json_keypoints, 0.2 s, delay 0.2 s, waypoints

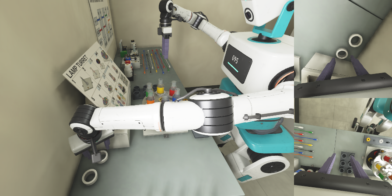R 418 -315 247, 0 0 -100, -14 99 0, 60. L 697 257 58, 21 -27 -94, 78 62 0, 63. Base. Camera 452 576 547, 9 -81 -58, -100 -7 -5
{"right": {"points": [418.1, -314.8, 367.1, 423.3, -354.3, 247.0, 411.7, -274.8, 247.2]}, "left": {"points": [671.6, 289.0, 170.6, 729.6, 282.6, 57.8, 664.7, 230.9, 57.9]}, "base": [0.0, 0.0, 0.000]}

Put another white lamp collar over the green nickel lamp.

{"right": {"points": [417.5, -313.9, 367.4, 422.7, -353.5, 247.3, 411.1, -274.0, 247.5]}, "left": {"points": [670.2, 288.0, 151.8, 728.2, 280.9, 39.1, 662.6, 230.0, 39.1]}, "base": [-0.2, 0.0, 0.000]}
